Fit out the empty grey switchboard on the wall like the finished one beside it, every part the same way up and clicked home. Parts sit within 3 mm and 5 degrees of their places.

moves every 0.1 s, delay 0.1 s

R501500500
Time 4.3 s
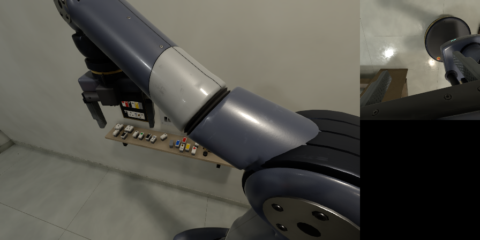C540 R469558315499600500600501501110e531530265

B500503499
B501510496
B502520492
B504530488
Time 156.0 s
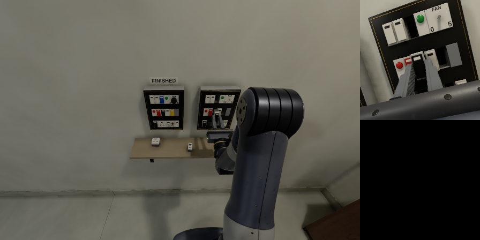C540 R547605385500469595600500500021e544542306

R500501502
R500501506
R500500509
R500500510
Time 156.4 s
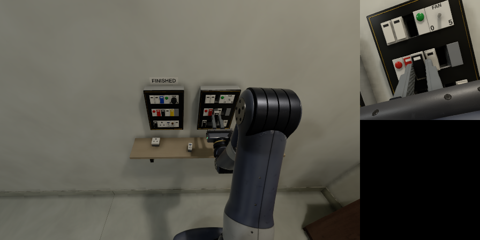C540 R547605387500468595600500500021e544543307

R500500510
R501500510
R501499509
R500499506
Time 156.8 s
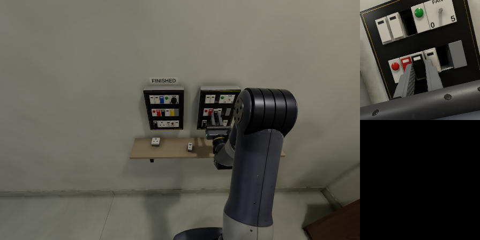C540 R547605391499468595600500501021e544544308

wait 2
R501499502
R501499501500500500510
R501499501500501500507
hold
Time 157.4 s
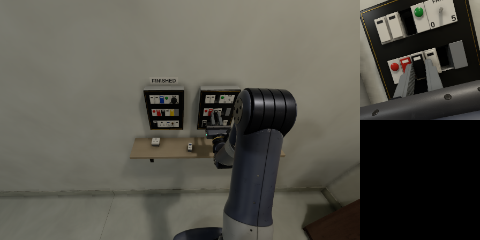C540 R547605391499469595600500500021e544544309

hold
R501499500499500500500
R500495492492500500500
R500492483486500500500
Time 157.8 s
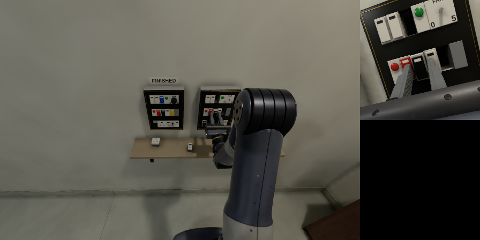C540 R546605391500469595600500500028e544544308

R500493484489499500500
hold
hold
R501500501500500500472
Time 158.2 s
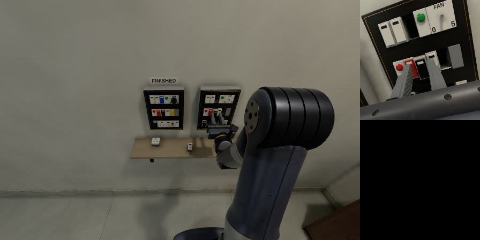C540 R546603387499483599600500501028e543536294

hold
hold
R500500499
hold
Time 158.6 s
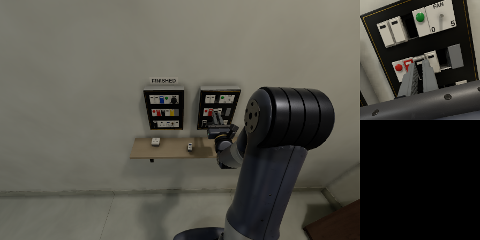C540 R547603387499483599600500501007e543536294

hold
R500499500
R500499504
R500500509
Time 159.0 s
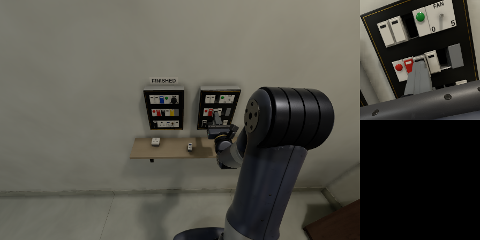C540 R546603387499483599600500501000e543536294

R501500510
R501499509
R501499510
R501499512
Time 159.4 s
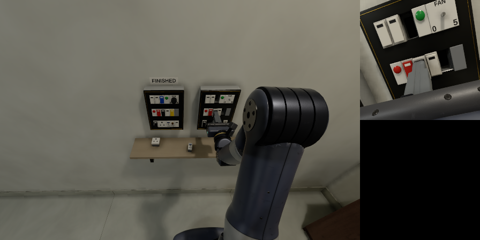C540 R546603390499483599600500501000e543537296

R501500513
R501500513
R501501511500501500500
hold
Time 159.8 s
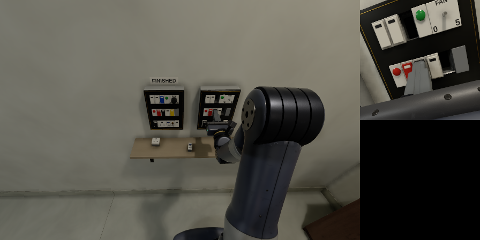C540 R546603393499483598600500501000e543538298

hold
R501500501
R500500490499500500531
R497504479496500500500
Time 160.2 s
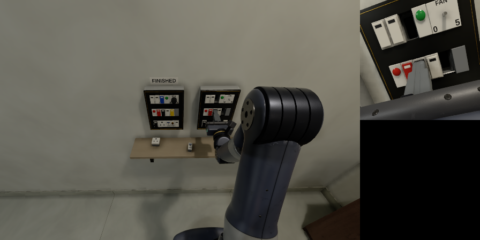C540 R546603392500483598600500500000e543538297

R493509474492500501500
R490513480487500502500
R489515487484499502500
R489516491482498503500
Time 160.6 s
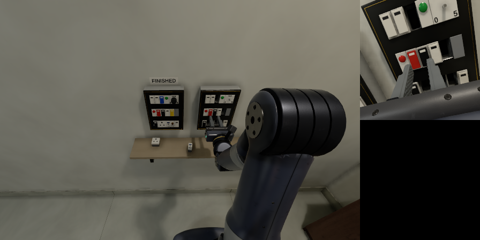C540 R543606383500494600600502500031e541534288

R488517493482497504500
R488517494482498504500
R488518495481498503500
R488518496481499503500
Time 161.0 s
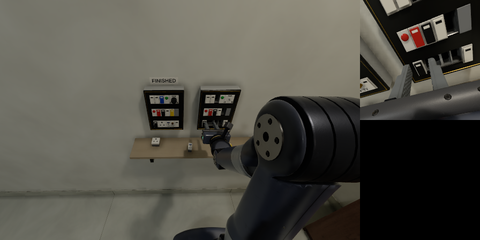C540 R538614380496520598600508502031e539531277

R488518496481499502500
R487518497481500502500
R488518498481500501500
R488518498481500501500
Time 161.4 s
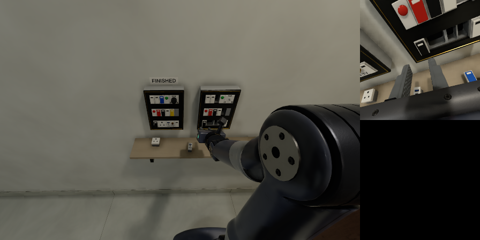C540 R532621379494546589599512501031e538530273

R489518498481501500500
R488518499481501500500
R489518499482501500500
R489517499482501499500
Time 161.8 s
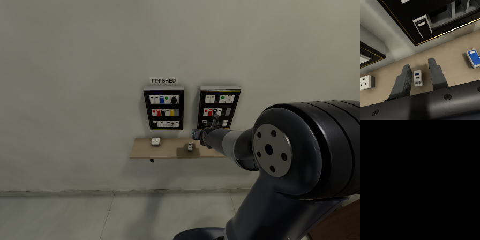C540 R527629379494569572599513497031e537531276

R489516499481501499500
R490516500481502498500
R491516500482503497500
R492515501482503496500
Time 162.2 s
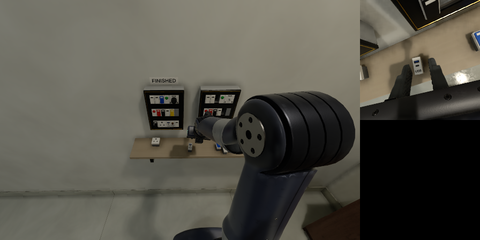C540 R522637378496586551599510492031e535533284

R493515501483502496500
R492517502484502497500
R491519502486502499500
R493519504490501500500
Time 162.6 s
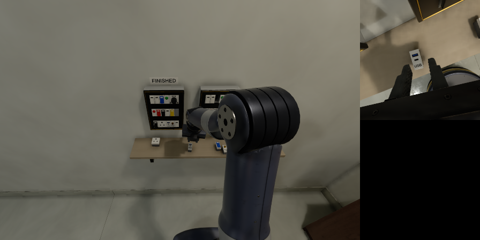C540 R518644379502596527599502486031e531537296

R496517505494500500500
R498510503
R500503500
hold
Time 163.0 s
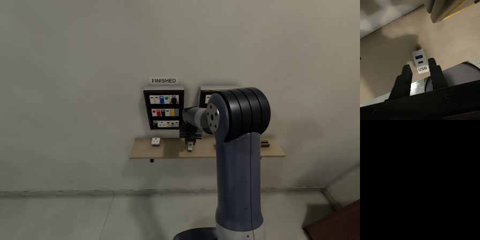C540 R516651381503599517599500485031e529542305

hold
hold
hold
R501505500
R501510500
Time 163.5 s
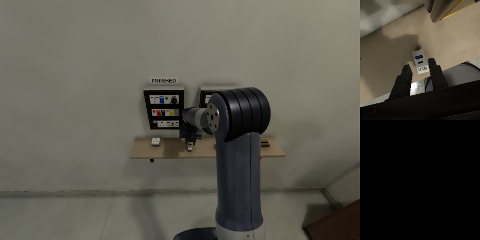C540 R516651381502598517599500486031e529542305

R501512500
R500511499
R500508499
R500504500
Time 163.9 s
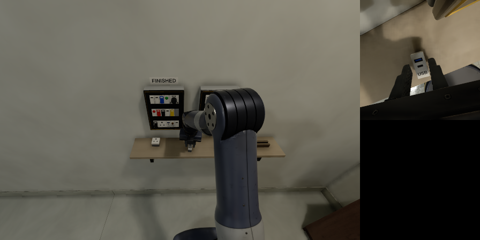C540 R516656381503599517599500485031e528544307

R501501500
hold
R501500499500500500484
hold
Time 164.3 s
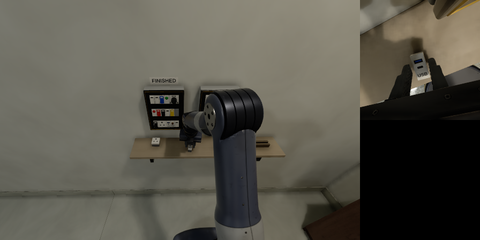C540 R516657381503598517599500485030e528544308

hold
R500499499
hold
R500499499500500500491
hold
R501499500
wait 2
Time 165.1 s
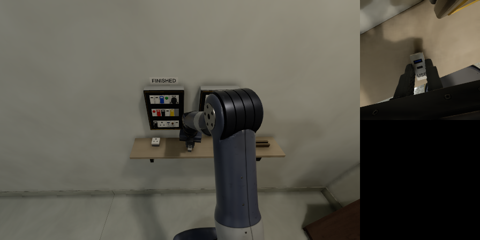C540 R516657381503599517599500485021e528544308

hold
R502490498503500500500
R504482496506499500500
R507479496511498501500
R509482497514498502500
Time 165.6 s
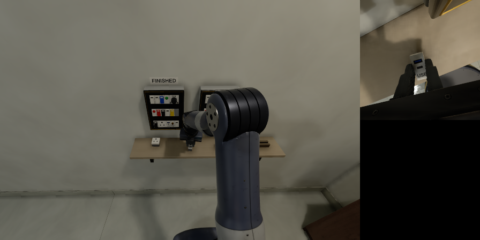C540 R517653381503598521599500486021e529542304

R509485497516497503500
R509487498518496503500
R509488498519496503500
R511488498519497503500
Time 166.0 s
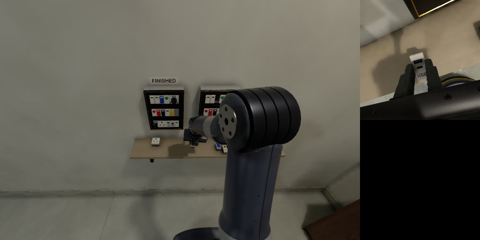C540 R520647380498590543599507491021e533536294

R512488499518497503500
R513488499518498502500
R514488499519499501500
R514487499519498500500
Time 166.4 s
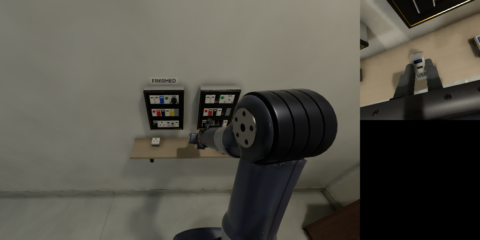C540 R525642379493574566599512498021e536533286

R515487500519498500500
R516487500519499500500
R517488500519500500500
R517488500520501499500
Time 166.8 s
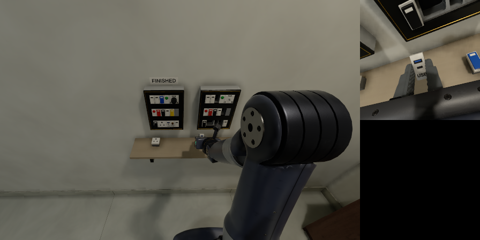C540 R532636379491553584599511503021e538533286

R517488501520501499500
R517488502519501499500
R517488502519502498500
R517488502520503497500
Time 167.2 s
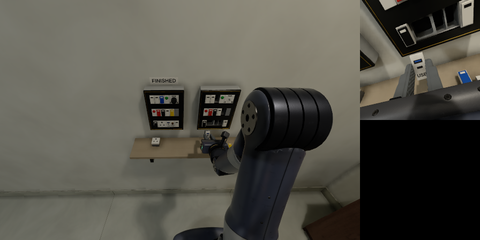C540 R539632379493528596600508505021e541536294

R516489502520504497500
R514491503519504497500
R514491505517502498500
R514490507515501499500
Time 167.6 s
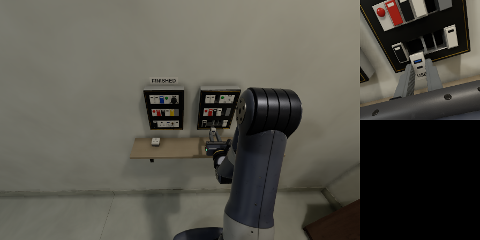C540 R546628380499500600600502501021e545544309

R514491509511501499500
R511494511507500499500
R506496508504500500500
hold
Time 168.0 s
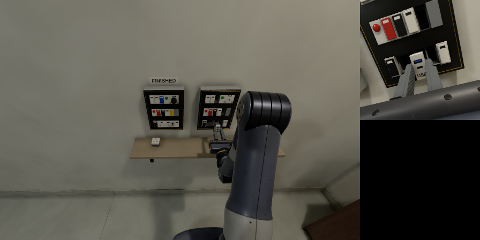C540 R552624384500483599600500500021e550550316

R500499500
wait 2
R500500500
R501501502
R501501506
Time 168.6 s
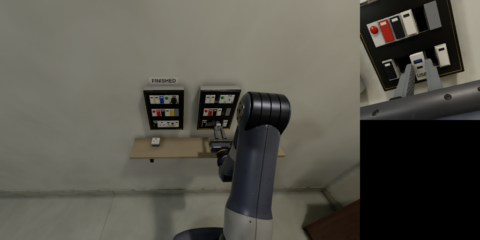C540 R552624385500482598600500500021e550551317

R500500509
R500500511
R500499511
R500499511
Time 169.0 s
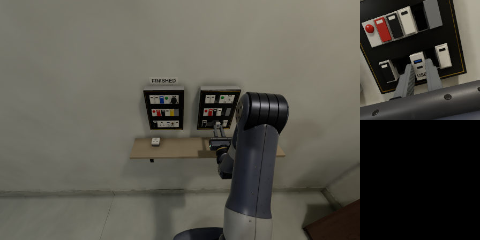C540 R552624389500482598600500500021e550552318

R500499511
R501500509
hold
hold
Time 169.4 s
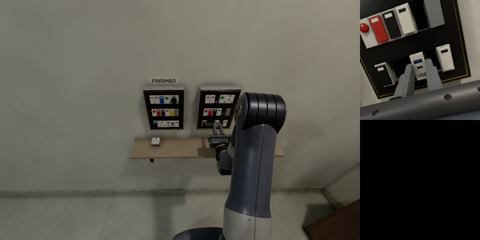C540 R552624393500482598600500500021e549552319

R501499503499500500510
R501499503499500500507
R501500503500500500500
R500500499
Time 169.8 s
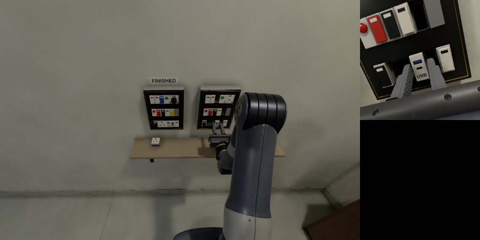C540 R552624393500482598600500500028e549552318

R500499497499500500500
R500498490492500500500
R500498484486500500500
R500498487489500500500
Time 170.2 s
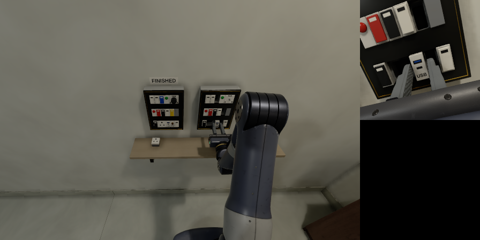C540 R552624392500487599600500500028e549550315

R500500495
hold
R501500500500500500472
hold
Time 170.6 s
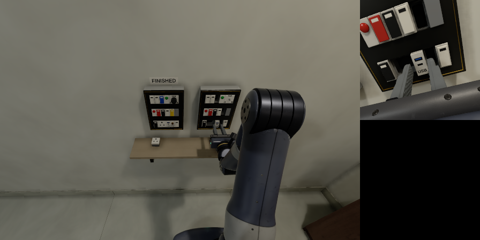C540 R552624389500497600600500500028e548545309

hold
hold
hold
hold
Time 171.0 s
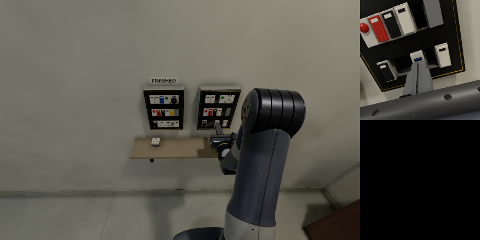C540 R552624389500497600600500500000e548545309

R500500500
R500500504
R500499508
R500499509
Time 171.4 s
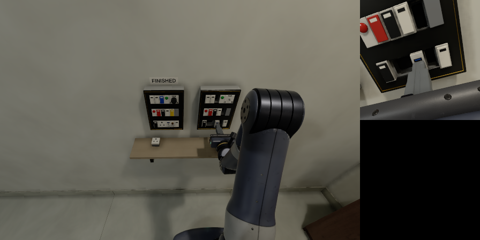C540 R552624390500497600600500500000e548545309

R500499508
R500499510
R500499513
R500499515
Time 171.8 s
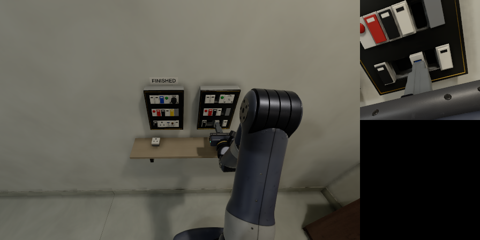C540 R552624392500497600600500500000e548545311

R500499516
R500499516
hold
hold
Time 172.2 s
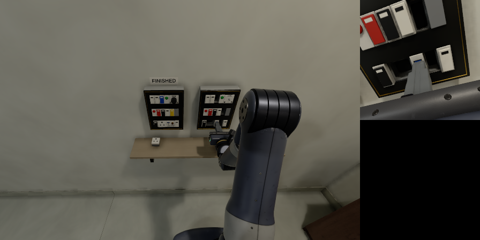C540 R552624394500497600600500500000e548546311

R500499501
R501499491500500500500
R501501482496500499500
R501503477490501499531
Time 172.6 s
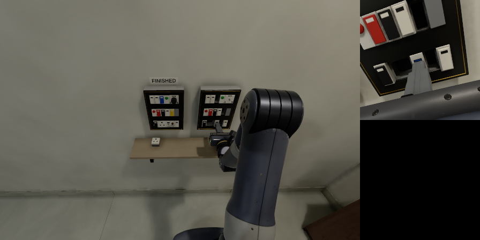C540 R552624391500498600600500500000e548545309

R502505481486503498500
R502507486483504496500
R503510490482504495500
R503512492481503496500
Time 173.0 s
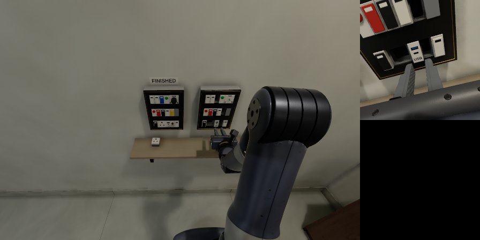C540 R553627384504520598600496496026e546538297

R504513495481503497500
R504514496480502498500
R504515498480501499500
R504515499480501499500
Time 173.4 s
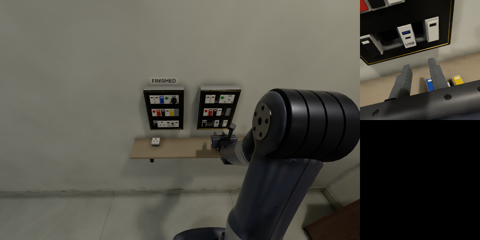C540 R554633382509546588599491495031e543534288

R503515501480501500500
R503514501481501501500
R504512501485501501500
R503509501488500501500
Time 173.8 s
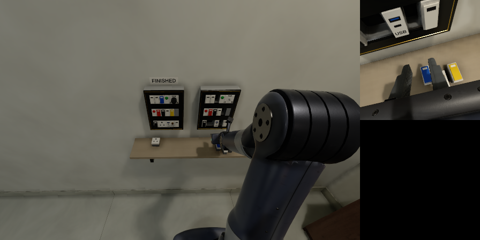C540 R555639383509569572599490496031e543533287

R502507501490500502500
R502507501490500503500
R502509502486499504500
R502511503483498505500
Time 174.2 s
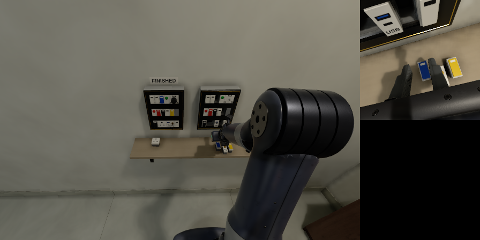C540 R556643383507580560600493498031e543534290

R502511503484499505500
R502511503486499504500
R501513504489500502500
R501513505493500501500
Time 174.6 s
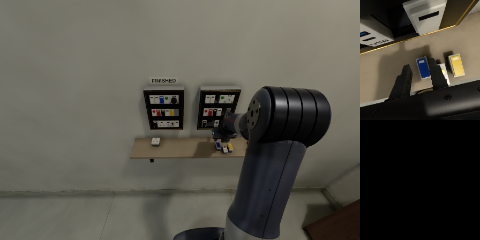C540 R557647385500592540600500501031e545538297

R500507503497500500500
R501502500499500500500
R500499499
hold
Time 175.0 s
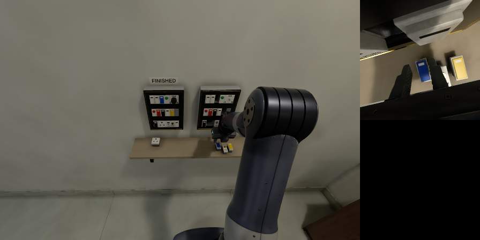C540 R557650386499593536600500501031e546540302

hold
R501500500
R501505500
R501510500
R500512500
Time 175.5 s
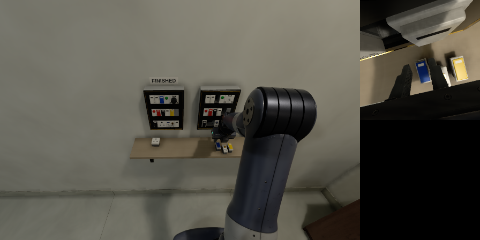C540 R557652386499593536600500501031e546541303

R500511500
R500508499
R500504499
hold
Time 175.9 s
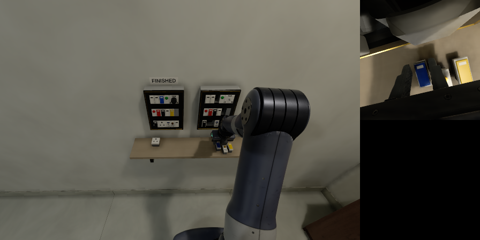C540 R557656386499593536600500501031e547542306

hold
R501500499500501500484
hold
hold
